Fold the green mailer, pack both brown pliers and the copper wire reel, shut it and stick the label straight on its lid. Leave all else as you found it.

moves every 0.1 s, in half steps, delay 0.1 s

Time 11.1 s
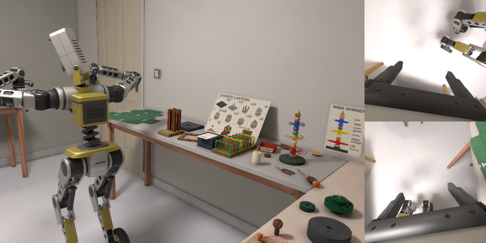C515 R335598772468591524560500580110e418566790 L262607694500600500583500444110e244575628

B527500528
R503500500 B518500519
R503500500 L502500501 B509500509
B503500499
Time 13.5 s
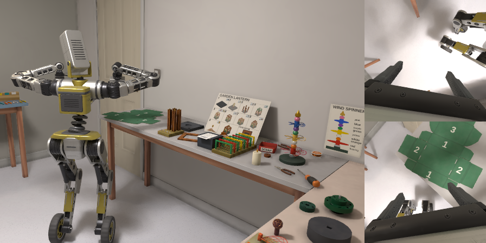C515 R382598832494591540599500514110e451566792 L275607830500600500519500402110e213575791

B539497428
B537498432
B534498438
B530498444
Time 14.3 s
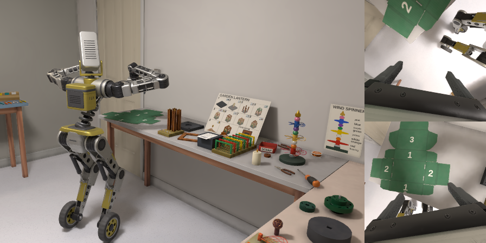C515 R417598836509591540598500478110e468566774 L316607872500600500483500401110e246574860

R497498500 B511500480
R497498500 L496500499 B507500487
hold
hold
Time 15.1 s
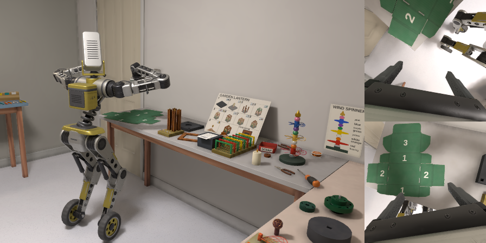C515 R422598836511591539596500473110e470566770 L322607877500600500478500402110e254575871

R495530541488508506500 L525518479500506500460
R492544559485510507500 L537526473500508500460
R492548566486510505500 L543530467500508500460
R491550570486508505500 L546530464500508500460
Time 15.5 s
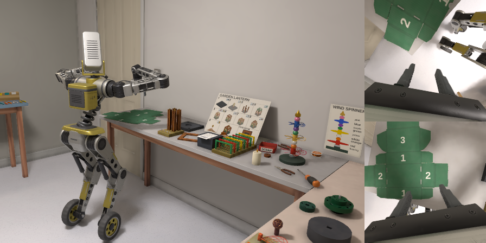C515 R420606847510595529594501466070e467567783 L329612871500600500473500404030e260575875

R490552572485508507500 L547532465500508500470
R490552572487510508500 L546532467500508500500
R491550570488510506500 L545530466498508499500
R493550571486508505500 L546530464498510499500
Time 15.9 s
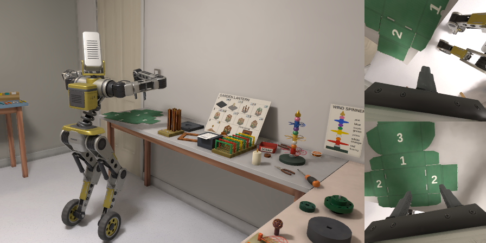C515 R419616861507598519592501461070e463571795 L338618865500600500468500405000e268576879

R490550572486508505500 L546530464500510500500e556502521
R491554567488510506500 L545532466500508500500
R493560561488510506500 L545532466500508500500
R495570548488510506500 L543534467498508499500
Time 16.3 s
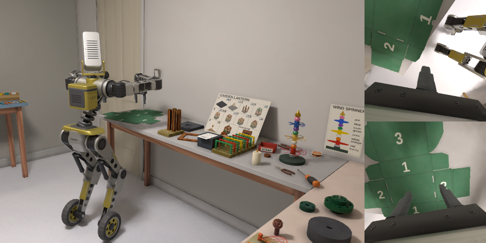C515 R417628876503600508589501454070e454576809 L348624857499600500461500408000e280577884

R497580535488508506500 L541538471500508497500
R499586522492506504500 L536546474501508498500
R501586513496502502500 L530552480500508500500
R500572507 L522558486500508500500
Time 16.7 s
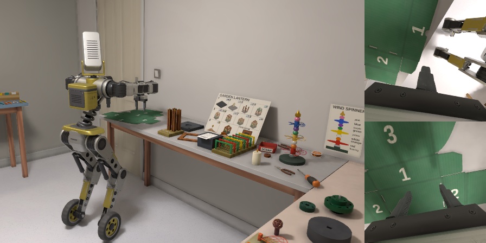C515 R416645882500600500586500449070e447584817 L357634851500600500456500410000e293581886

R501556506 L517562493500508500500
R500540503 L515562493500508500500
R500534500 L514560495500508500500
R500530500 L511550495
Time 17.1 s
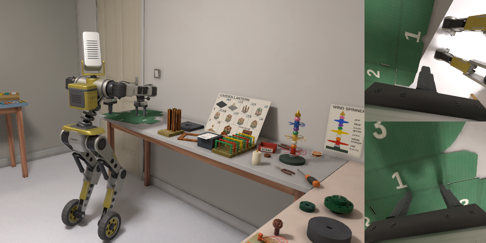C515 R416657883500600500587500450070e444591818 L361648849499600500450500414000e299591886

R500532500 L507538497
R501534498 L504522501
hold
L502502504
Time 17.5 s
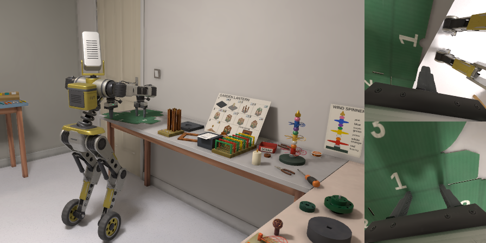C515 R416657883500600501587500450070e444592818 L362654848500600500449500414000e300594885

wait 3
L502500504
L501500506
hold
L502502504
hold
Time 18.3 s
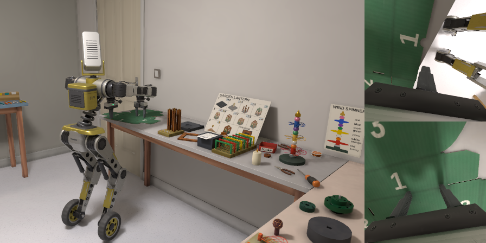C515 R416657883500600501587500450070e444592818 L362654849500600500449500414000e300594885

hold
L504514505
L506526509e504506498
L505526506e500506500
L504518505e497506500
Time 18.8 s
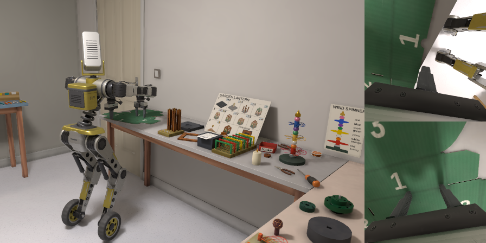C515 R416657883500600501587500450070e444592818 L362656849500600500449500414000e300595885

L502508504e500502500
L503504507
L505504511
L508502513501500498500
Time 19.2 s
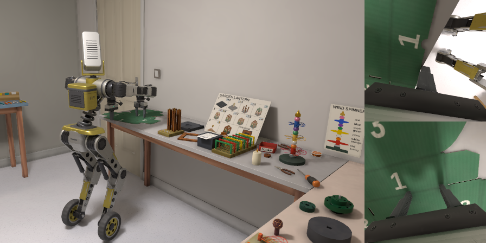C515 R416657883500600501587500450070e444592818 L362658849500600500449500414000e300595885

L508498513505500496500
L506490509509500494500
L506478509514500491500
L507470510515500489500
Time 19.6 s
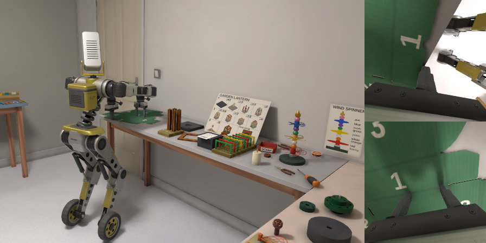C515 R416657884500600501586500450070e444592818 L363657851502600503449504414000e300595885

L509466514514500491500
L513462519513500492500
R500536497 L518462526509498494500
L520468524
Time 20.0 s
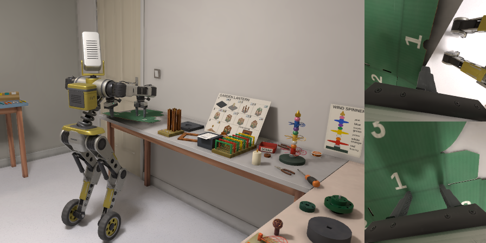C515 R416657884500600501586500449070e444592818 L363649852507599514449515415000e300590886

L504502498
L486538468
L484556468
L493552490501502498500
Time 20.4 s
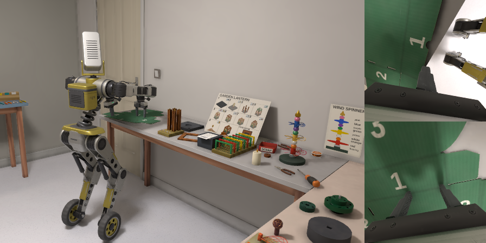C515 R416657884500600501586500449070e444592818 L363651850508599515450517415000e301591886

L506532512505500496500
L512508521509500494500
L514484522517500490500
L514468522523500485500
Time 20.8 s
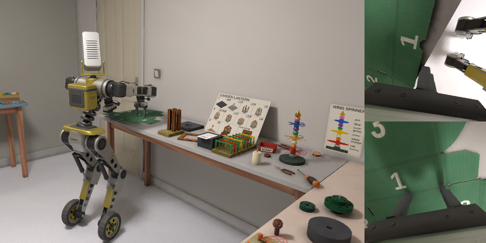C515 R416657884501600501586500449070e444592818 L363657851511598519450522416000e301596885

L520452534525500486500e509468504
L530446551521500488500e504458505
L540460564514500491500
R494536491496498502500 L546484570
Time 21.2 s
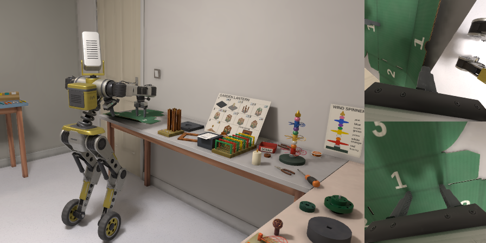C515 R417657884501600502586500449070e444592818 L365648856520592534453539421000e302590886

L544504569501498498500
L537512561
L530522554
L523532546
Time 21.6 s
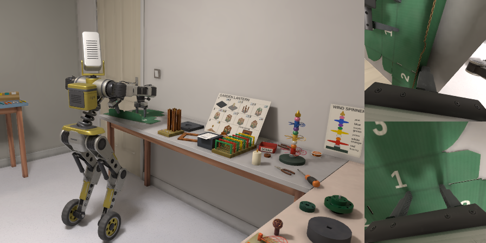C515 R417657885501600502586500448070e444592818 L374646868522591536454542422000e301588886

L513528529
L502516511499498502500
L484502495498492499500
L465492484495484496500
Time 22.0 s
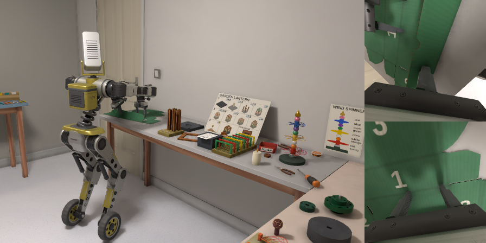C515 R417657885501600502586500448070e444592818 L377650874522590537454543422000e301589886

L446486478494480495500
L436490476495480494500
L431506479495480494500
L431524487492480494500e433508491
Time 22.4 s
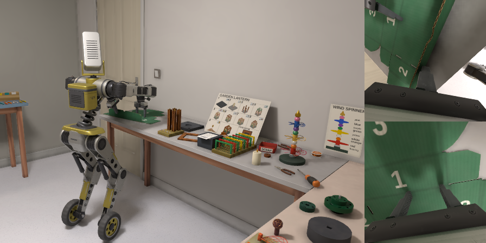C515 R417657885501600502586500448070e444592818 L367647869521591537466542416000e293590886

L435534507494482495500
L444536529495482494500
L462530539495482494500
L480518538495482494500
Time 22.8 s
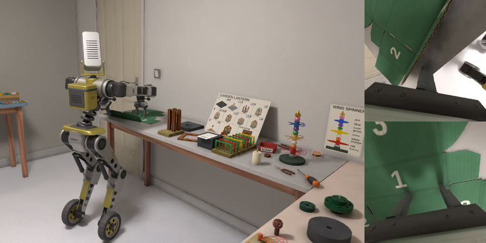C515 R417657884501600502586500449070e444592818 L353653870521591536480540410000e278592883

L494510525
L499504512498496499500
hold
hold
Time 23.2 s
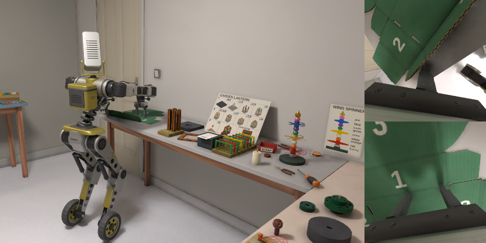C515 R417657884501600501586500449070e444592818 L350655875521591535489538408000e272592880

hold
L502502501
L503502500
L503504500
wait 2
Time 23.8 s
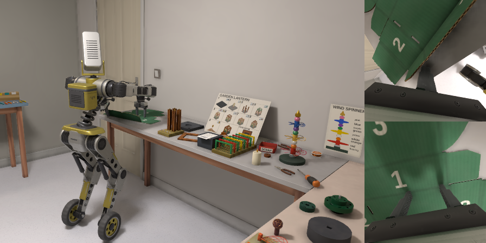C515 R417657884501600501586500449070e444592818 L350656875521591535489538408000e272593881

L502502501
hold
L508496520500496497500
R497540490 L518488553500486490500
L533480563496476485500
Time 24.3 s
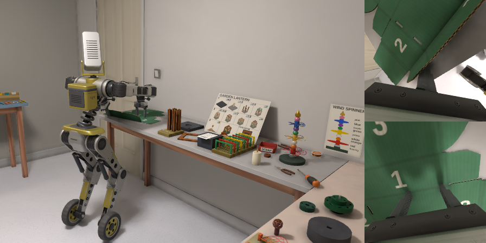C515 R417657884501600502586500449070e444592818 L351655878522591536492538408000e272592881

L549474548493470485500
L558474525493468485500
L559482503493466485500
L558492485491466486500e558508515
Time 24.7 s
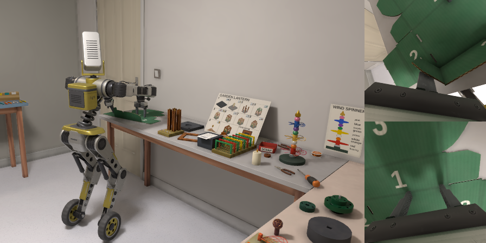C515 R417657884501600501586500449070e444592818 L361650886524590537517534408000e277592882

L554500470491468486500e562512510
L541508463491468486500
L528514461491466486500
L515514483489468492500
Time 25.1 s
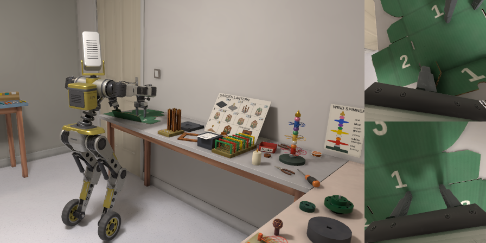C515 R417657884501600501586500449070e444592818 L371650878524590537546523414000e292597885

L499510522484474501500
L485506558481478506500
L480506579481480506500
L481504588481480506500
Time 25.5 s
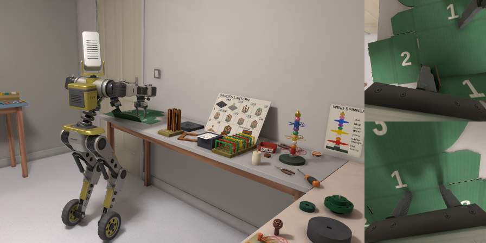C515 R417657884501600501586500449070e444592818 L369651887516594529561514422000e290597884

L483504591480480508500
L487504592480478508500
L493506591481478506500
L500508589481480506500e538492505
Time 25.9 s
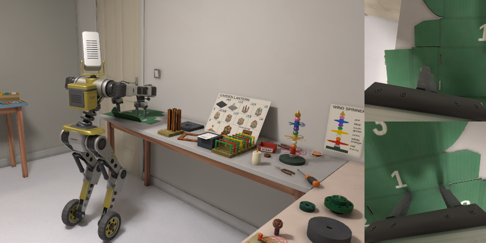C515 R417657884501600501586500449070e444592818 L366652906508598517572506431000e291596885

L507512589481480506500e560494506
L514516579483478507500e572496503
L516516563481478509500
L512512541485482507500
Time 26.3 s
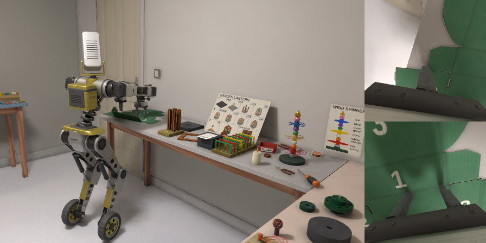C515 R417657884501600501586500449070e444592818 L368654921502600505581501441000e301595885

hold
hold
hold
hold
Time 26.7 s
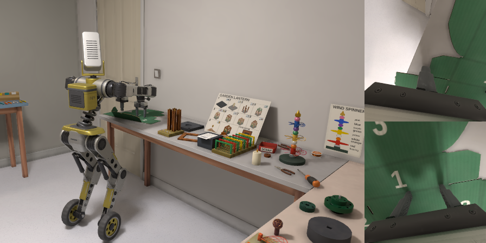C515 R417657884501600501586500449070e444592818 L369654924500600500584500446000e310595885

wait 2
L502506504
hold
L500504503
hold
